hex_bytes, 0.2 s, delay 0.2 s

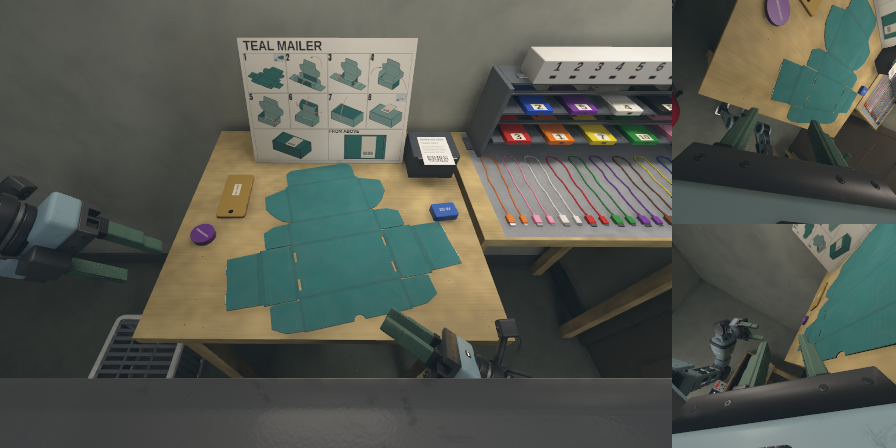R 86 434 155, -81 -10 58, 33 74 59, 40. L -293 361 218, 48 85 21, 80 -53 29, 70. Base. Head 0 52. Camera 1382, 0 78 62, 100 0 0

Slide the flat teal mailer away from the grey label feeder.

800800800800800800A247B988C8377C07E88635D0800800800800800
